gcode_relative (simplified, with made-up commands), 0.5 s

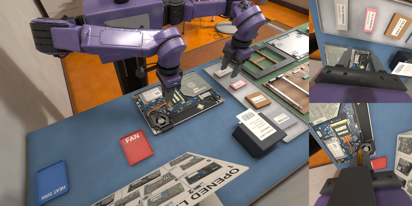R 483 53 938, 0 0 -100, 100 6 0, 16. L 428 360 921, 0 0 -100, 99 16 0, 50. Base. Camera 846 -97 1390, -60 16 -78, 31 95 -4

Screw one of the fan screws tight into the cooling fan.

T1 G91 G1 X0.8 Y1.7 Z0.2 A0.1 B0.2 C64.3 S0.4
